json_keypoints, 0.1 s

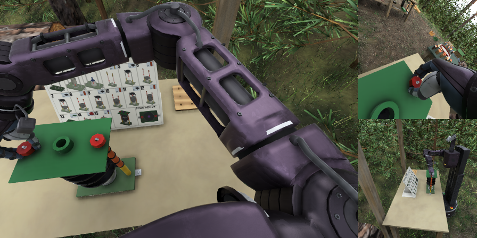R 375 235 288, 0 1 -100, -8 100 1, 22, tips 14 22 104, 22 55 106, 6 57 105, -8 35 47, -18 35 43. Base. Camera 115 -27 630, 51 -20 -84, -37 -93 0
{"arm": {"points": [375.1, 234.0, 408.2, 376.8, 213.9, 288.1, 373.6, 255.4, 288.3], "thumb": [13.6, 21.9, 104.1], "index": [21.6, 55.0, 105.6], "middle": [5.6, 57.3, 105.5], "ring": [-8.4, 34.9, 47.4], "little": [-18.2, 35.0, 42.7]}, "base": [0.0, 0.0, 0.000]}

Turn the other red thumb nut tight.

{"arm": {"points": [376.3, 233.4, 409.1, 377.4, 220.6, 289.1, 376.0, 247.4, 289.2], "thumb": [16.4, 53.4, 90.6], "index": [17.4, 37.3, 99.1], "middle": [4.3, 39.8, 97.9], "ring": [-9.0, 35.4, 47.0], "little": [-17.9, 35.1, 42.5]}, "base": [0.1, 0.2, 0.000]}
